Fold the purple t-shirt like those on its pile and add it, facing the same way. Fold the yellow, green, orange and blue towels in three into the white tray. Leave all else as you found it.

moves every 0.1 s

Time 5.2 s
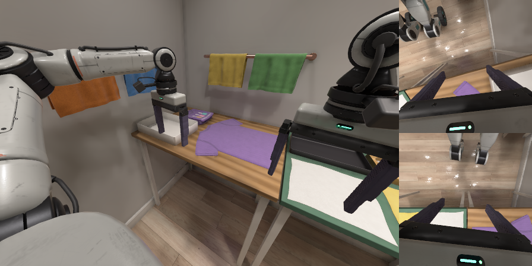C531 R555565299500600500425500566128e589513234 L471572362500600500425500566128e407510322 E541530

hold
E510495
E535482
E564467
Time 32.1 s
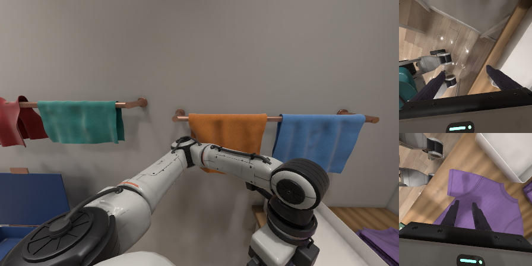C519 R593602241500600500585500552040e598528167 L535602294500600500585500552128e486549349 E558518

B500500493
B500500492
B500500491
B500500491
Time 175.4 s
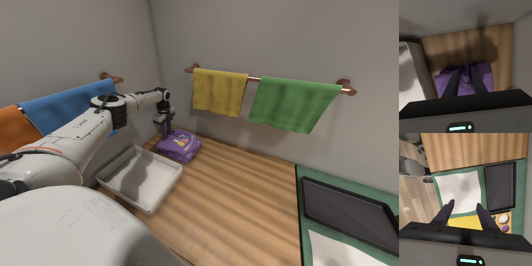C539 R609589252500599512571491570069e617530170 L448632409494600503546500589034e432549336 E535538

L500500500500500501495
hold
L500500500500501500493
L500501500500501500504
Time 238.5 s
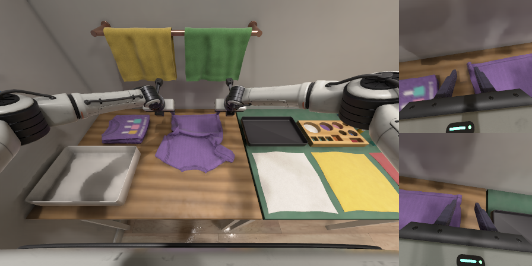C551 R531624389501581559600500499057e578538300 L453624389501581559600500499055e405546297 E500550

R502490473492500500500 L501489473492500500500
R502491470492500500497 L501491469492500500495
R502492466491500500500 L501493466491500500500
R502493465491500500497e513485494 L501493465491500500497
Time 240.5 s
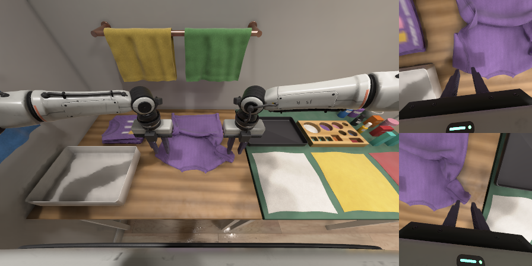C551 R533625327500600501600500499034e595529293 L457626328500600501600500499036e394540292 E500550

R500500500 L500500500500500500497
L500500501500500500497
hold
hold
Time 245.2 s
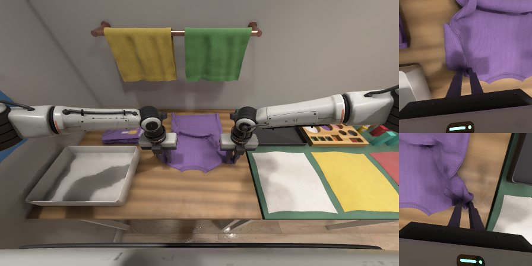C550 R532640323499600501600501499020e592537295 L460640325501600501600499499020e396547293 E500550

hold
R502503500499500500497 L500502500499500501497
L501503500
hold
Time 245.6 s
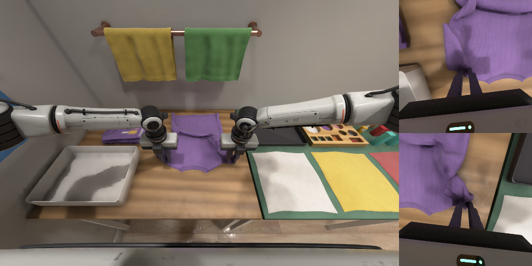C550 R532640323499600501600501499017e593537294 L460640325500600500600500500017e397547293 E500550

hold
R502503499500500499496 L500503500500500500496
L501502500
hold
L500503500
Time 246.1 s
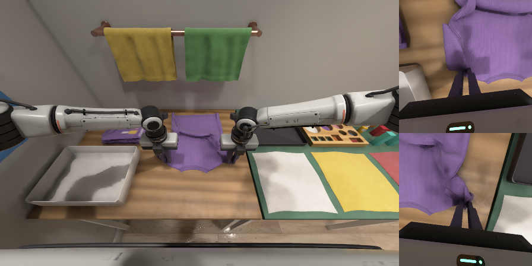C550 R532640323499600501600501500014e593537294 L460640325500600501600500500013e397547293 E500550

R502503499499500499496 L500503500500500500497
L501503500500500500506
hold
hold
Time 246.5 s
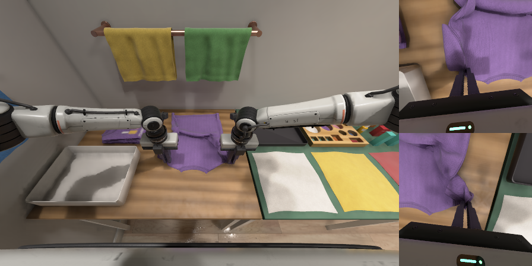C550 R532640323499600501600501500009e593537294 L460640325500600501600500500009e397547293 E500550

R501503500499501499497 L500504499499501500497
hold
R502503500500500499504 L500503499500500500504
hold
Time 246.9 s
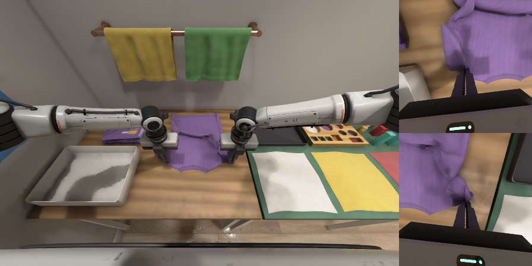C550 R532640323499600501600501499005e593537295 L461640325501600501600499499004e397547293 E500550

R502502500499500500497 L500504500499500501497
hold
R500503500 L501503499500500500500
hold
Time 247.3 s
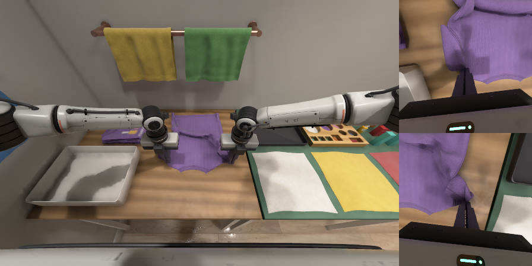C550 R532640323499600501600501499003e593537294 L461640325500600500600500499002e397547293 E500550

hold
hold
R501502500
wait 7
R504497502 L499495498499500501500
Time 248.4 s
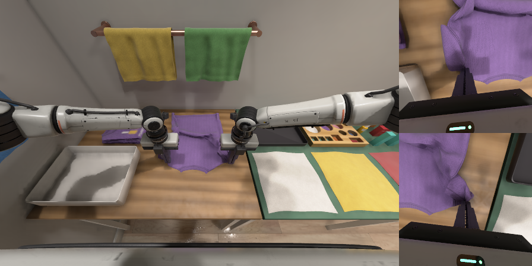C550 R532639323499600500600501499003e593537294 L461640325500600501600500499002e397547293 E500550

R507491504500500499500 L497487497499500502500
R507486505 L496482498
R507485505 L495481497500500502500
R506484504 L494479496499500503500
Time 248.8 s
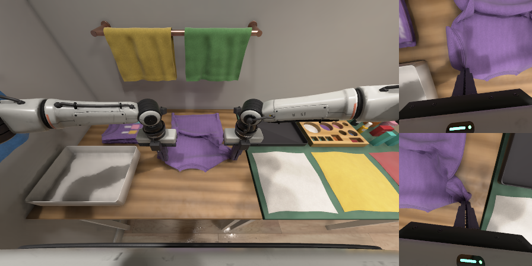C551 R535633325500600501600500499003e595534293 L459632324497600500600503499002e396543293 E500550

R506484503 L495478495
R504484503 L494477495499500502500
R502483502 L493477494499501503500
R501482500499500499500 L493476494500501504500
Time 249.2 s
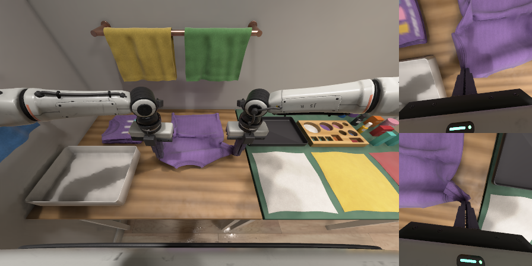C551 R537626326500600500600500499003e597531291 L456621321494600500600506499002e394538292 E500550

R500482499 L492475493500500504500e498484498
R496481497 L490472492499500504500e497481497
R494479495e499487499 L489470490499500505500
R493479493 L489471489500500505500
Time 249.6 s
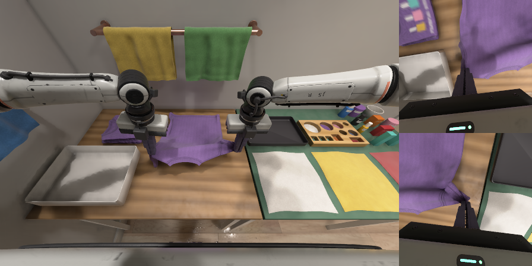C551 R535617325500600500600500499003e597526291 L452608317487599500599513499002e392530290 E500550

R493481492 L490473489500500505500
R493485491 L491479488499500505500
R494489491 L493484488499500505500
R498495491 L496491487499500504500
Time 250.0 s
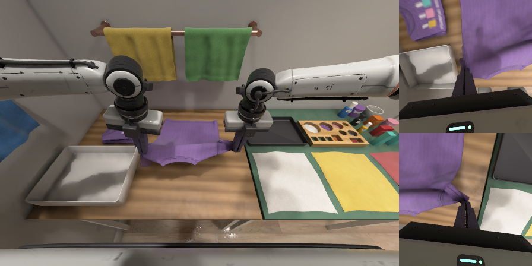C551 R532611321500600500600500499003e597523290 L448599312481598500598519499002e390525288 E500550

R501499490 L499498486498499503500
R503503488 L502505485497499502500
R505507486 L503510484497500501500
R506509486 L504514483497500500500
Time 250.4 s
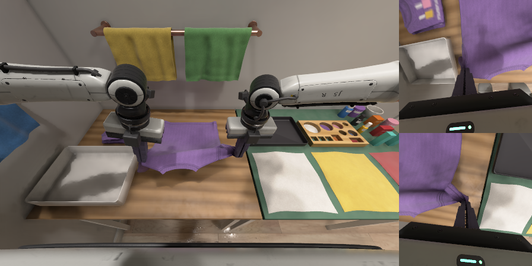C551 R533612316500600500600500499003e599523289 L449601306479598496598521499002e391525289 E500550

R507511485 L505516484
R508513485 L506518485498499500500
R508512487 L506518486497499500500
R505508492 L504512491
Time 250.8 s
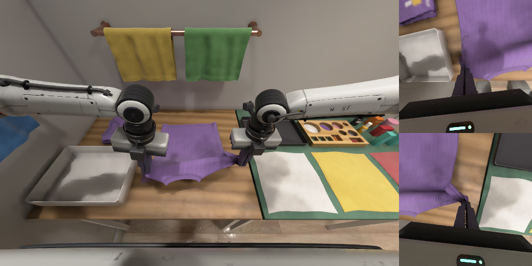C551 R537617309500600500600500499003e603525286 L452610299479597492598521499002e393530291 E500550

hold
hold
hold
hold
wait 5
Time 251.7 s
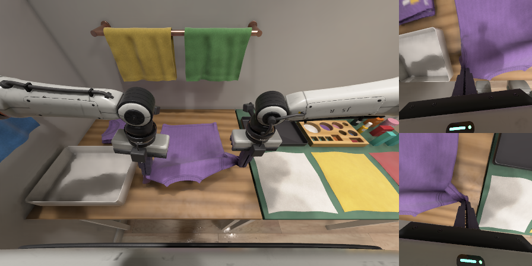C551 R537618309500600500600500499003e604525286 L452610298479598492598521499002e393530291 E500550

R507500499 L506502498500500500500
R513501497 L513504497499500499500
R515502496 L516505497499500498500
R515503495e511498490 L516506496499500498500
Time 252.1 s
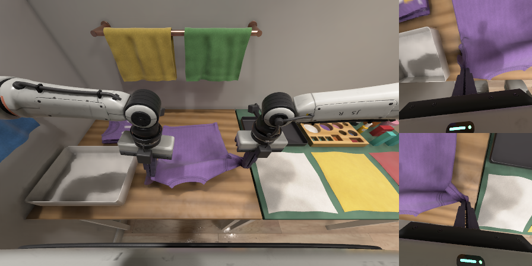C551 R540618308500600500600500499003e607526283 L456611298481598491598519499002e396532293 E500550

R515503495 L516507495499500498500
R515503495 L516508495499500497500e508503505
R516504495 L516510495499500497500
R515505495 L516511494498499497500
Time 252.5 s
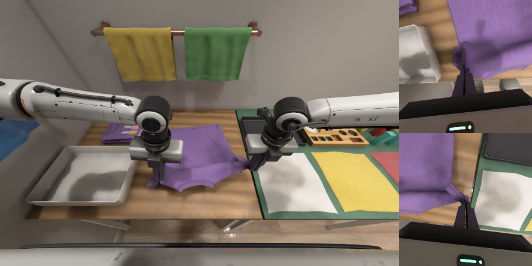C551 R548620305500600500600500499003e613526278 L464615295485598490599515499002e401534296 E500550

R514506495 L516512493498499497500
R514506495 L517513492499500497500
R513507494 L515514492499500497500
R511508494 L513515492499500497500
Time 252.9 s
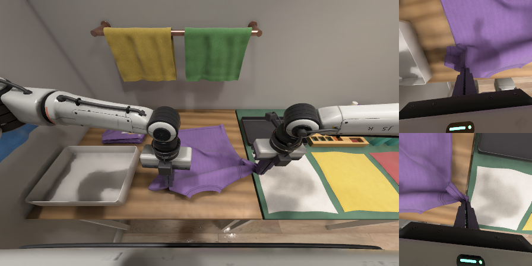C551 R553622303500600500600500499003e617528273 L470620292489599487599511499002e405538298 E500550

R509508494 L511516492499500497500
R507508494 L508516493499500497500
R505508495 L505515494
R504507495 L503516494
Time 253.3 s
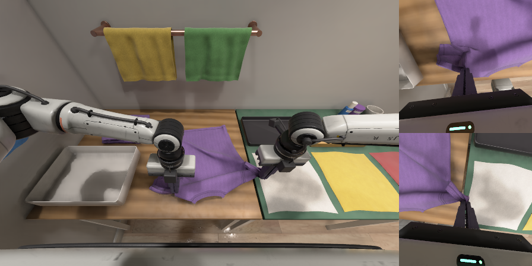C551 R557626300500600500600500499003e619530271 L475628289493599486600507499002e406543298 E500550

R503507495 L503515495
R502507495 L502513496
R501504497 L500508497
R500501499 L500503499
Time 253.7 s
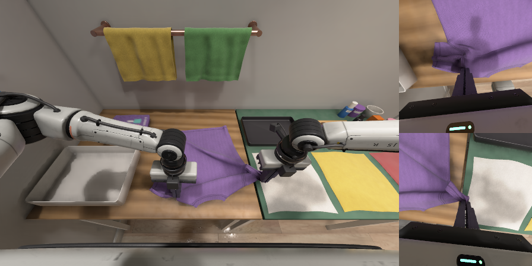C551 R558629299501600500600499499003e620531270 L475634287493599486600507499002e408547298 E500550

hold
hold
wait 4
R496501498 L496500500
R491502495 L492500499500500499500
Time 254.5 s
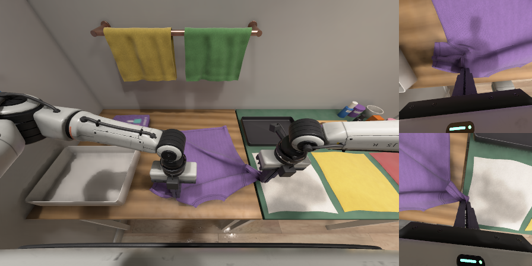C551 R557629298501600500600499499003e620531270 L475634287493599486600507499002e407547298 E500550

R488504492 L489501498500500498500
R489505491 L488503497e486498494
R489505490 L489503497499500499500e488496495
R490506490 L490503497e487500494
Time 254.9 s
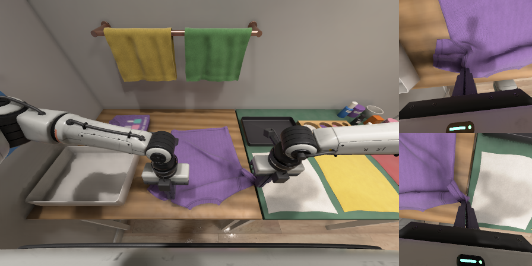C551 R552631294501600500600499499003e617532274 L470635286495599485600505499002e401546295 E500550

R492507490 L491504496500500498500e487501493
R493507490 L492505495500500497500e487502492
R495507490 L493505495500500498500e488502493
R496507492 L494505496500500498500
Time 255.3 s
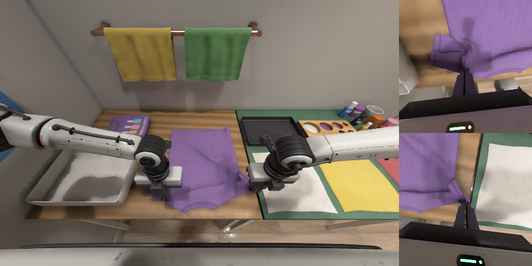C551 R549634290501600500600499499003e615534276 L466637284499599485600501499002e396547292 E500550

R497504495
R499501498 L499501499
hold
hold
hold
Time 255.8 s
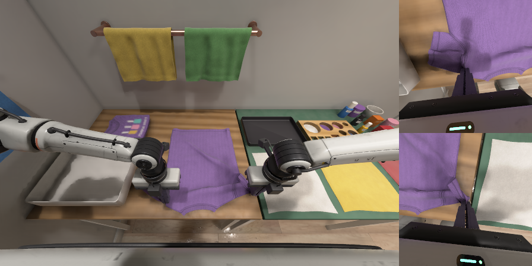C551 R548635289501600500600499499003e615535277 L465638283500599485600500499002e394547291 E500550

L498500500500500500510
L496500500500500500518
L496500500
L496500500500500500527
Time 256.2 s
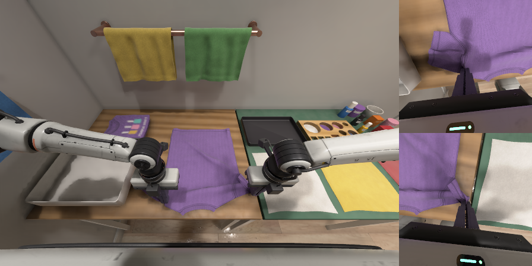C551 R548635289501600500600499499003e615535277 L464638283500599485600500499002e393547290 E500550

L495500500
L495500501500500500519
L496500500
L496500500
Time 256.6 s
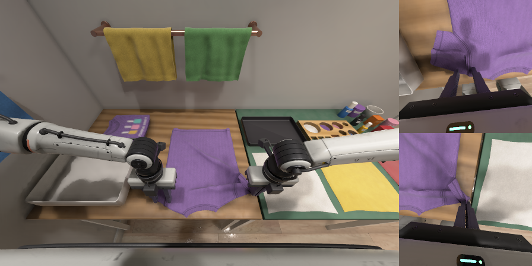C551 R548635289501600500600499499003e615535277 L462638283500599485600500499038e391547289 E500550

hold
hold
hold
hold
L498490501501500501497
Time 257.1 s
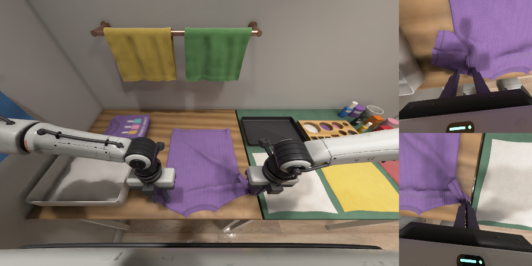C551 R548635289501600500600499499003e615535277 L462638283500599485600500499038e391547289 E500550

L496480503502500503496
L495478506502500504500
L492482507502500504500
L488487509500500504500
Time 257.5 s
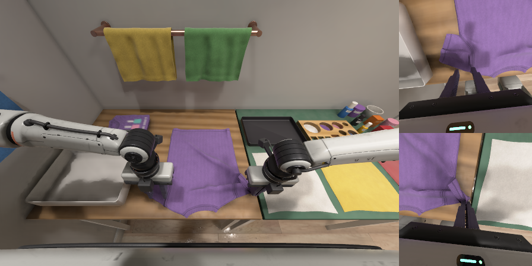C551 R548635289501600500600499499003e615535277 L459629286495599489600505499038e390541289 E500550

L485490512499500504500
L482493515498500504500
L479495516498500504500
L478497516499500504500
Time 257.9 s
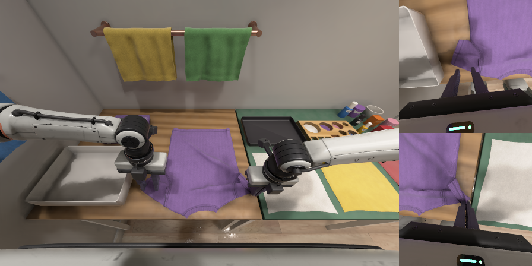C551 R548635289501600500600499499003e615535277 L451625292489598486599511499034e387538287 E500550

L479499515499500503500
L488500509
L496500503500500501500
hold
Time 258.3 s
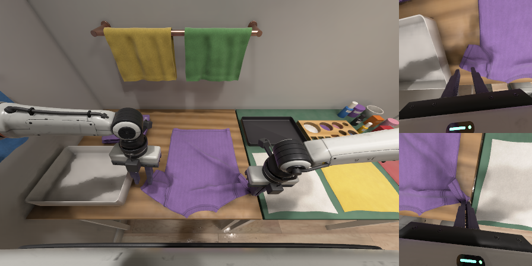C551 R548635289501600500600499499003e615535277 L446625296487598485599513499034e386538285 E500550

hold
L499502499499500499500
L498504498497500497500
L498506497496499497500
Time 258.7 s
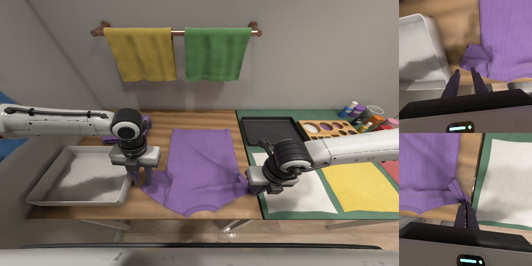C551 R548635289501600500600499499003e615535277 L445626296488598483599512499034e384538285 E500550

L499507497496499496500
L499508498496500496500
L498510498495500496500
L499511498495499495500e498505497
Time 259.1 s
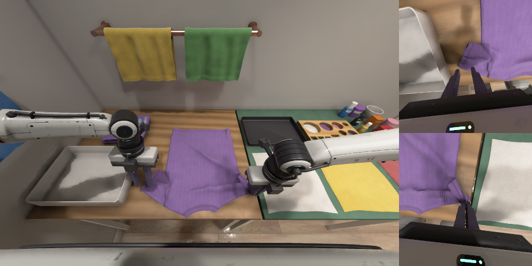C551 R548635289501600500600499499003e615535277 L444629295493597477600507499034e383541283 E500550

L499512499495499496500e498504498
Re499498501 L499512500497500497500
L500513500498500498500
L500513500499500499500
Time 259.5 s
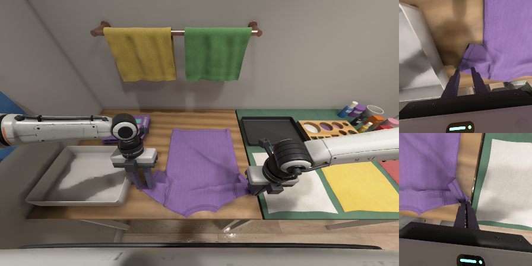C551 R548635289501600500600499499003e615535277 L444635294499596471600501499034e382543282 E500550

L500512500
L500507500
hold
hold
hold
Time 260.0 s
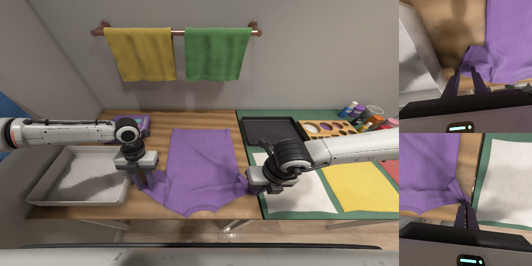C551 R548635289501600500600499499003e615535277 L444638294499596471600500499034e383545283 E500550

hold
L500501499
L500502499
hold
L500501500
L500502500
L500502499
L500502499
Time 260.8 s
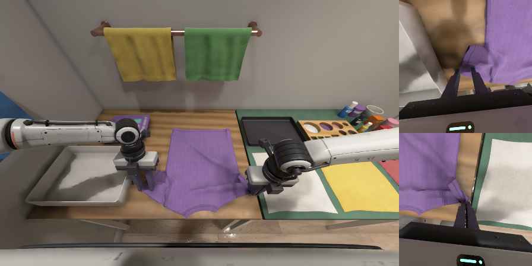C551 R548635289501600500600499499003e615535277 L444639294499596471600501499034e383545283 E500550

L500503499499500499500
hold
hold
L500502499500500500500
hold
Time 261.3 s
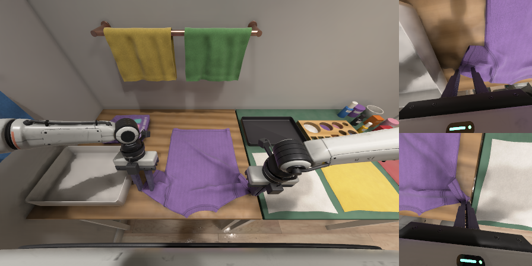C551 R548635289501600500600499499003e615535277 L444639294500595470600500499034e383545282 E500550

hold
L500503499500500500495
L501502499
L501502499499500500490
L501503500
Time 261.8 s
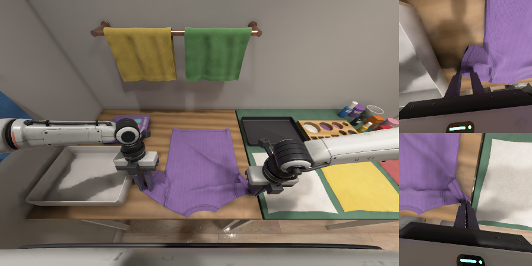C551 R548635289501600500600499499003e615535277 L444639294499596470600500499025e383545283 E500550

L502502500500500500497
hold
L501503500500500499496
L502503500
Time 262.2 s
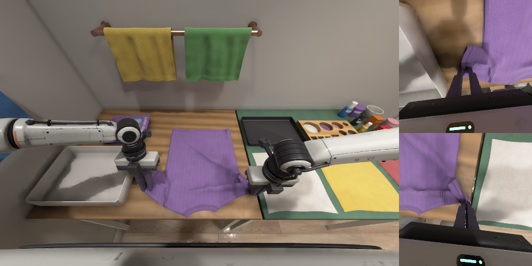C551 R548635289501600500600499499003e614535277 L445639294500595470600500499018e383546283 E500550

L502502499500500500496
hold
L501502500500500500496
L502502500
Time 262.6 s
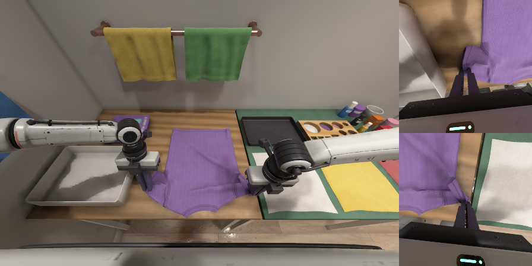C551 R548635289501600500600499499003e615535277 L446639294499596470600500499011e384546283 E500550

L502503500500500500497
hold
L501502500500499499497
L502502500
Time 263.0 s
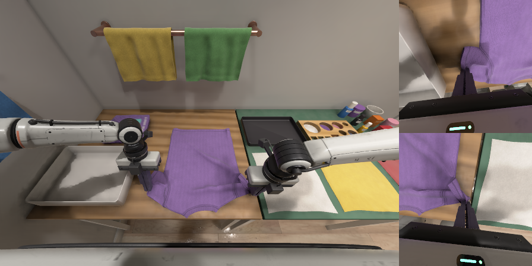C551 R548635289501600500600499499003e614535277 L446639294500596470600500499002e384546284 E500550

L502502500500500500500
hold
L501502500
L501502500500500500490
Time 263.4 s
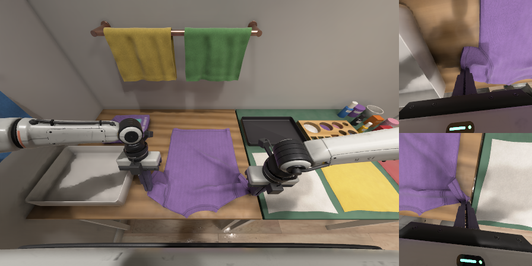C551 R548635289501600500600499499003e615535277 L447639294499596470600500499002e384546284 E500550

hold
hold
L500503499
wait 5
R501500502 L498500500500500501500
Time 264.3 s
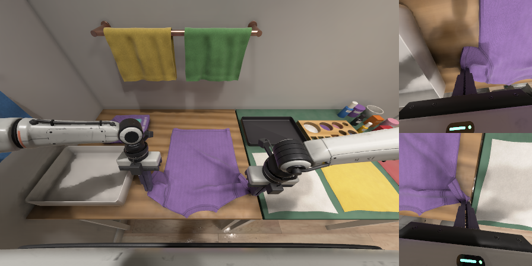C551 R548635289501600500600499499003e615535277 L447639294499596471600500499002e384546284 E500550

R501500504 L496497501501500503500
R501500506 L494495502501499504500
R501500506 L493494502502500504500
R501500506 L492496502502500505500
